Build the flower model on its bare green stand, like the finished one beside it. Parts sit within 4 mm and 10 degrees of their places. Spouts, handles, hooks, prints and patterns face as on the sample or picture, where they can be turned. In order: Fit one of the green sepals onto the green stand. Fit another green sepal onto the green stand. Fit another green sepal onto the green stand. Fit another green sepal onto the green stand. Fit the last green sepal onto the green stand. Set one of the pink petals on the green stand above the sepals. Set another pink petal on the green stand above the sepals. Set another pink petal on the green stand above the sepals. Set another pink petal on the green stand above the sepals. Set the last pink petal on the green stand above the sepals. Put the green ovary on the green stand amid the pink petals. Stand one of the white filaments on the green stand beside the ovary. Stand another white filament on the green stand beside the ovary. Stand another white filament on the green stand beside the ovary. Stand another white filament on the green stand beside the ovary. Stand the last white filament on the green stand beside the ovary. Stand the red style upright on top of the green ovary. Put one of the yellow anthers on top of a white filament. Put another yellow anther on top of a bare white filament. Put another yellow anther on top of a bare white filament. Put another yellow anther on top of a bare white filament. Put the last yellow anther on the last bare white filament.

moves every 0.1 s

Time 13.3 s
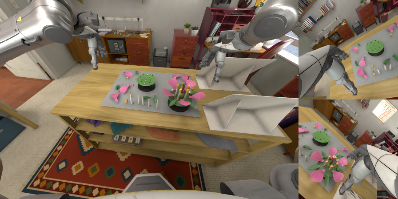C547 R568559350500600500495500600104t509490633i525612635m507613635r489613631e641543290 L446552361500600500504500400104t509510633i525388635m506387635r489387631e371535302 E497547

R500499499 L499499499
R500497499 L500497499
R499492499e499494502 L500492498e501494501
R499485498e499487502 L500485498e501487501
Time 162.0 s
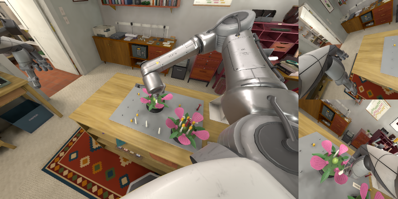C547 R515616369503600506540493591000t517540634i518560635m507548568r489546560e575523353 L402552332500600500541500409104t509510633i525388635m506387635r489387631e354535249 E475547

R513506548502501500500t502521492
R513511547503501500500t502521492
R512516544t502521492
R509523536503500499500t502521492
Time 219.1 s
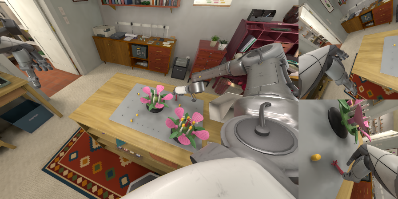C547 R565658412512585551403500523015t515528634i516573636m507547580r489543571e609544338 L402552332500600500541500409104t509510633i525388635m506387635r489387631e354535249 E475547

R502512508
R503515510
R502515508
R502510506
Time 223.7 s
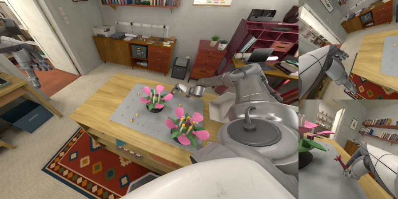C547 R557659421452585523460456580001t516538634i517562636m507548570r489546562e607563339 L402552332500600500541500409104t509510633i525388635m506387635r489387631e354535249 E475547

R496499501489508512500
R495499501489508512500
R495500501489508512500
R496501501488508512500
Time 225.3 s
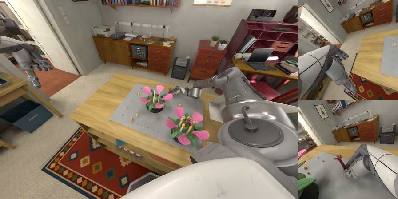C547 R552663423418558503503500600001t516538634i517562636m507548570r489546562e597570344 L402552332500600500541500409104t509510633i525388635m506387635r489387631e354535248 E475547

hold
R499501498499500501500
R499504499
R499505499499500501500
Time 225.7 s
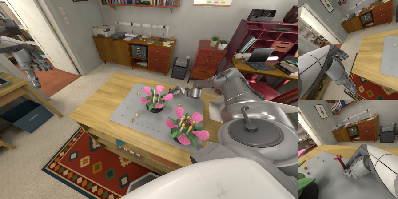C547 R552664423418557502503501600001t516538634i517562636m507548570r489546562e596571344 L402552332500600500541500409104t509510633i525388635m506387635r489387631e354535249 E475547

R500504499
R500503498
R500501498
hold
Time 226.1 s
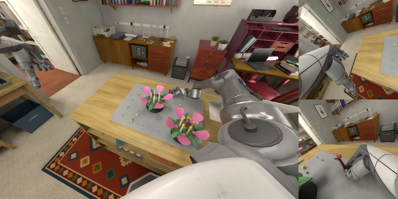C547 R552666423418557502503502600001t516538634i517562636m507548570r489546562e595573344 L402552332500600500541500409104t509510633i525388635m506387635r489387631e354535248 E475547

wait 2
Rt500504499i501496499
Rt500499500i500499500
Ri500501500
Rt500499500
Ri500501500
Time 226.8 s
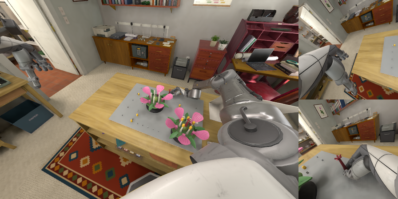C547 R552666423418557502503502600003t516536635i517563636m507548570r489546562e595573344 L402552332500600500541500409104t509510633i525388635m506387635r489387631e354535249 E475547

Rt500499500i500501500
Rt499495499i499506499
Rt499492500i499509499m500498504r500499502
Rt499492500i499509500m500499504r500499503
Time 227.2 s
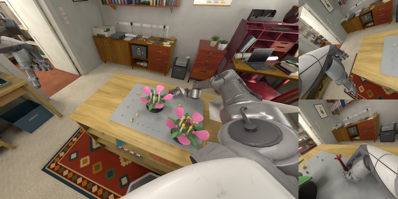C547 R552666423418557502503502600012t515530634i517571636m507547572r489545563e595573344 L402552332500600500541500409104t509510633i525388635m506387635r489387631e354535249 E475547

Rt499496500i499505500r500496507
Rt500499500i500501500m500500502r500499510
Rm500500502r500500509
R501498499m500500502r500501506
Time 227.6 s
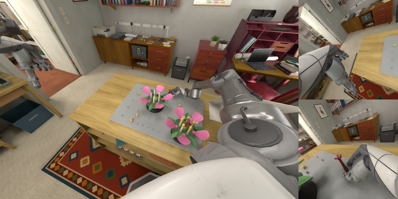C547 R552666423418557502503502600016t515528634i516573636m507547575r489543573e595573344 L402552332500600500541500409104t509510633i525388635m506387635r489387631e354535249 E475547

R505496499m500500502r499501504
R509493499m500500502
R511491499m500500502r500501499
R509492498m499500502r500500496
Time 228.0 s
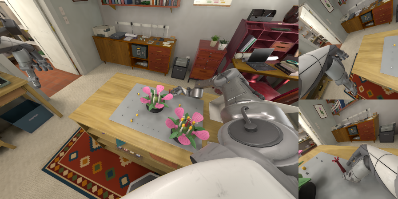C547 R556664423418557502503502600016t515528634i516573636m507547577r489544575e597571343 L402552332500600500541500409104t509510633i525388635m506387635r489387631e354535248 E475547

R504495498m499500502
Rm500500502
Rm500500502
hold
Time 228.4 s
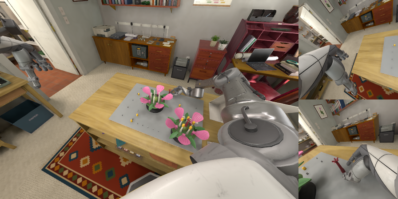C547 R557663423418557502503502600016t515528634i517573636m507546580r489543572e597570343 L402552332500600500541500409104t509510633i525388635m506387635r489387631e354535248 E475547

R500494499500501499500t500498500i500502500
R499487498499501497500
R499482498498503493500
R497481498496505488500t500499500
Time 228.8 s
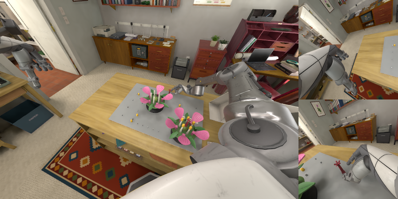C547 R557659423422563503507504600018t515526634i517575636m507547580r489543572e600563343 L402552332500600500541500409104t509510633i525388635m506387635r489387631e354535248 E475547

R497481498495506485500
R497481498496506485500
R497482498496506485500
R497483498496507484500
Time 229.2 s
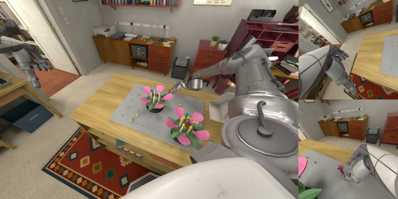C547 R556652423438578506518508598019t514526634i517575636m507547580r489543572e601547344 L402552332500600500541500409104t509510633i525388635m506387635r489387631e354535249 E475547

R496482498497508484500
R495482498497508485500
R494483497498508485500
R492484497498508485500
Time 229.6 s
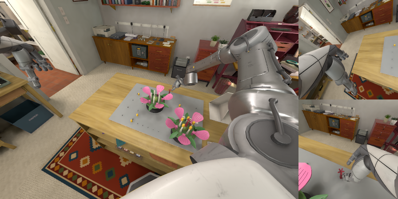C547 R556646423455589509530506595019t514526634i517575636m507547580r489543572e596533346 L402552332500600500541500409104t509510633i525388635m506387635r489387631e354535249 E475547

R491491495498508485500e481489508
R489498496499507487500e486501507
R491504496499505490500e489508507
R494506497500504493500e491510506
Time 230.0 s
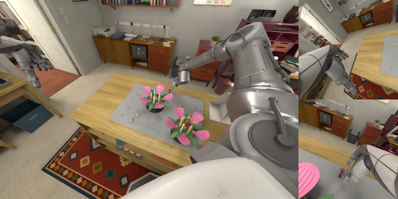C547 R553646422474596511541501591019t514526634i517575636m507547580r489543572e591531348 L402552332500600500541500409104t509510633i525388635m506387635r489387631e354535249 E475547

R497505498500502496500e494508504
hold
hold
hold
R498508499
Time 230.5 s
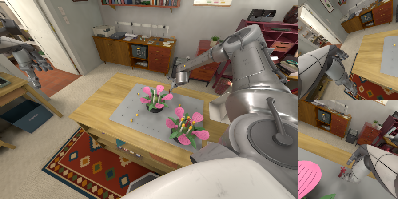C547 R552647422476597511542500591019t514526634i517575636m507547580r489543572e590533349 L402552332500600500541500409104t509510633i525388635m506387635r489387631e354535248 E475547

R497517499
R496520500
R496517500
R496512500
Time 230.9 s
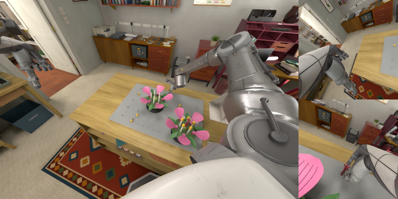C547 R551655422477597511542500591019t514526634i517575636m507547580r489543572e587539351 L402552332500600500541500409104t509510633i525388635m506387635r489387631e354535248 E475547

R497507499
hold
hold
hold
Rt500502500i499497500
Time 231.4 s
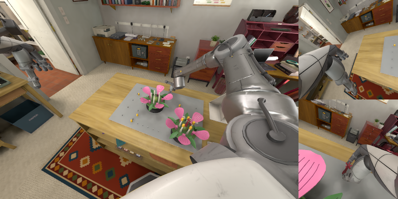C547 R550657423476597511542500591019t514526634i517575636m507547580r489543572e586541351 L402552332500600500541500409104t509510633i525388635m506387635r489387631e354535248 E475547

Rt501506500i500494500
Ri500494500
Rt501505500i501493500
Rt501504500i501493500
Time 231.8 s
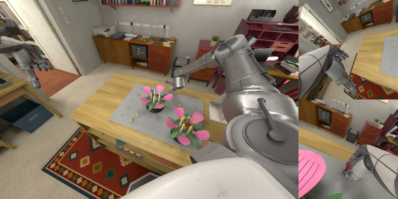C547 R550657423476597511542500591009t515532634i517569636m507547580r489543572e586541351 L402552332500600500541500409104t509510633i525388635m506387635r489387631e354535248 E475547

Rt500504500i500493500
Rt501504500i500493500
Rt501504500i501493500
Rt501504500i501493499
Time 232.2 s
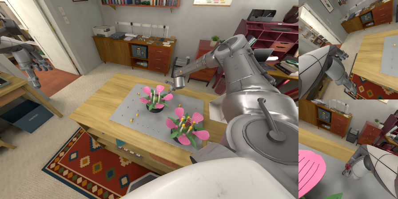C547 R550657423476597511542500591001t516537634i517560637m507547580r489543572e586541351 L402552332500600500541500409104t509510633i525388635m506387635r489387631e354535248 E475547

Rt500501500i500496499
Rt501509497i502490496m500500499r501500498
Rt502518494i503482493m500500497r501500497
R500497498t502524491i504477490m500500496r500500497
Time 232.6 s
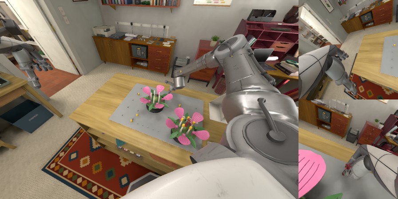C547 R550657423476597511542500591000t516538634i518557636m507547578r490543570e586541351 L402552332500600500541500409104t509510633i525388635m506387635r489387631e354535248 E475547

R500486498t502523491r500500497
R500473498500501500500t502523491i504477490m500500497r500500497
R498459497501504499500t503523491m500500497r500500497
R496451495501505499500t502523491m500500497r500500497e504469493
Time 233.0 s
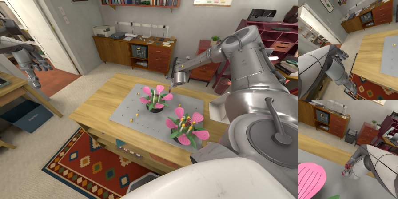C547 R550644422478597513546499589000t517538634i519557636m507547574r489543566e589534349 L402552332500600500541500409104t509510633i525388635m506387635r489387631e354535248 E475547

R493448492501506499500t502523491m500500497r500501497
R489449488501507498500t502523491m500500497r500501497
R483452483501506498500t503523491m500500497r500501497
R478457479501506499500t503523491m500501497
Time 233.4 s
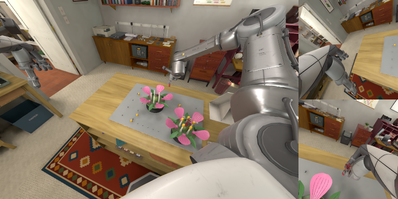C547 R544623417481597517553496585000t517538634i519557636m507547570r489545562e592520345 L402552332500600500541500409104t509510633i525388635m506387635r489387631e354535249 E475547

R473465474501506499500t503523491r500501498
R468473469501507499500t503523491m500501498e481483503
R463482465501507498500t503523491m500501499r500502499e472486508
R461490464501506498500t503523491e467492511
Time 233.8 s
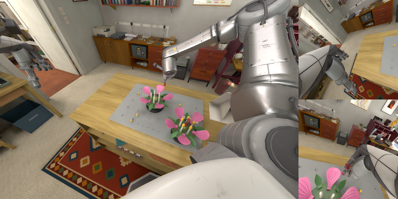C547 R531613405484597521561493579000t517538634i519557636m507548568r489546560e586513345 L402552332500600500541500409104t509510633i525388635m506387635r489387631e354535249 E475547

R461499463501506499500e462498514
R463506464502506499500e457502515
R470515470502506499500
R478523478501505499500
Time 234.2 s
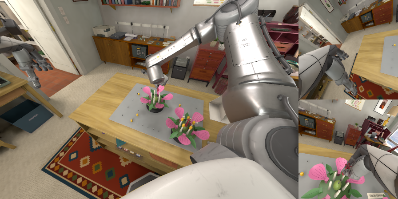C547 R517617392487596525568490573000t517538634i519557636m507549568r489547560e571513351 L402552332500600500541500409104t509510633i525388635m506387635r489387631e354535249 E475547

R488523488500503500500
R496518495500502500500
R500509498
R501503498
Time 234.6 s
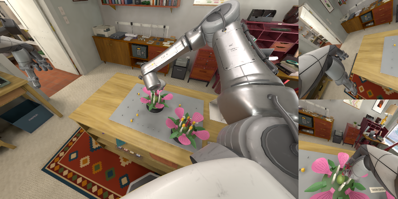C547 R515624390488596525570490571000t517538634i519557636m507549568r489547560e564519354 L402552332500600500541500409104t509510633i525388635m506387635r489387631e354535248 E475547

hold
hold
R502500500497504504500
R503501501494508508500
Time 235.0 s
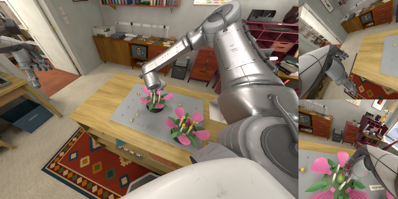C547 R515624390486596523573495568000t517538634i519557636m507549568r489547560e565519354 L402552332500600500541500409104t509510633i525388635m506387635r489387631e354535249 E475547

R503501501495506506500
hold
R501501499
hold
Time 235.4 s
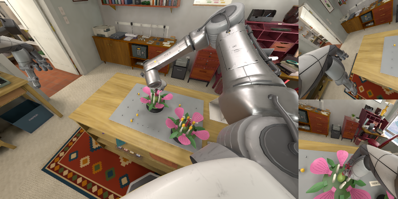C547 R515625390483596520575499566000t517538634i519557636m507549568r489547560e567520353 L402552332500600500541500409104t509510633i525388635m506387635r489387631e354535249 E475547

R500501499
R500501499
R501503499
R501504499
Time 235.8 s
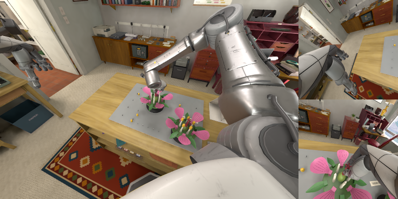C547 R515626390483596520575499566000t517538634i519557636m507549568r489547560e567520354 L402552332500600500541500409104t509510633i525388635m506387635r489387631e354535249 E475547

hold
hold
hold
R502503500498502502500t506529488i504472486
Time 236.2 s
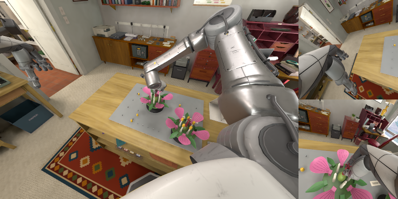C547 R515627390483596520575500566000t517538634i519557636m507549568r489547560e567521354 L402552332500600500541500409104t509510633i525388635m506387635r489387631e354535249 E475547

R503506501497504504500t507531486i505470484
R503508500498503503500
R501509499499501501500
R500507499
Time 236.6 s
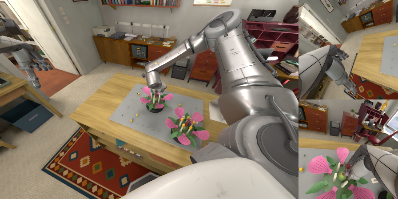C547 R516630391480596518578504563000t517538634i518557636m507549568r489547560e568523354 L402552332500600500541500409104t509510633i525388635m506387635r489387631e354535249 E475547

R501506498
hold
hold
R501503499
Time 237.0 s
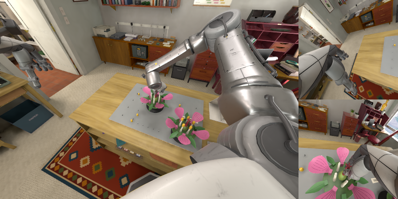C547 R516630391480596518578504563000t517539634i518557636m507549568r489547560e568524355 L402552332500600500541500409104t509510633i525388635m506387635r489387631e354535249 E475547

R501501499
R501501499
hold
hold
R500500499t504516495i503485494
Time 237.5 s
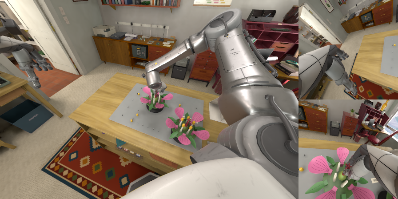C547 R516629391480596518578504563000t517539634i518557636m507549568r489547560e568523354 L402552332500600500541500409104t509510633i525388635m506387635r489387631e354535249 E475547

R500499499t500499500i500499500
Ri499500500
R501499499i499500500
Rt500500499i500500499
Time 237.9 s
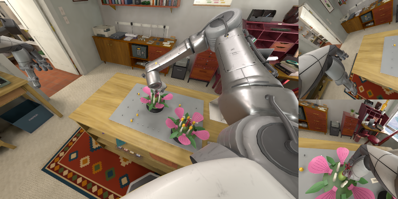C547 R516629390480596518578504563001t516536634i518558636m507549568r489547560e568523354 L402552332500600500541500409104t509510633i525388635m506387635r489387631e354535249 E475547

Ri500501499
Rt499496500i499505499m500500501
Rt499493500i498513499m500501504r500498505
Rt498490500i498515499m500499507
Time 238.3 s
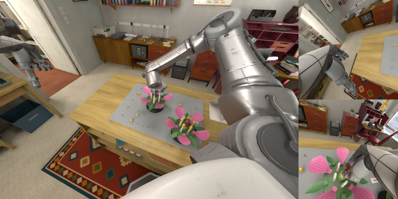C547 R516629390480596518578504563011t515530634i517567635m507549571r489545563e568523354 L402552332500600500541500409104t509510633i525388635m506387635r489387631e354535249 E475547

Rt499492500i499511500m500499504r500499506
Rt500496500i500505501m500498505r500499506
Rt500500501m500498504r500499505
Rt500502500m500499504r500499504
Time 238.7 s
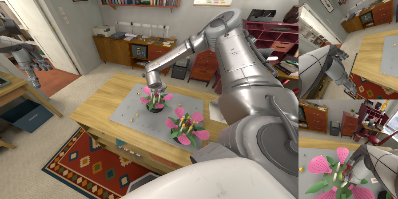C547 R516629390480596518578504563019t514525634i517575636m507546577r489544570e568523354 L402552332500600500541500409104t509510633i525388635m506387635r489387631e354535249 E475547

R500499499
Rt500501500m500501502
Rm500501502
R501496499t500499500i500501500
R502483498499501500500
